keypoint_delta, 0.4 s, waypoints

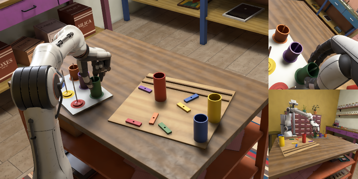R -242 819 1256, -1 100 1, 40 -1 91, 39, tips 21 37 176, 34 97 178, 10 97 178, -15 61 79, -31 60 72. Base. Camera 902, -6 57 82, 100 10 0

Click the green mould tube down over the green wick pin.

R500518499506499514494499486t503533489i498483495m498481493r500500500l501500500 B500500500
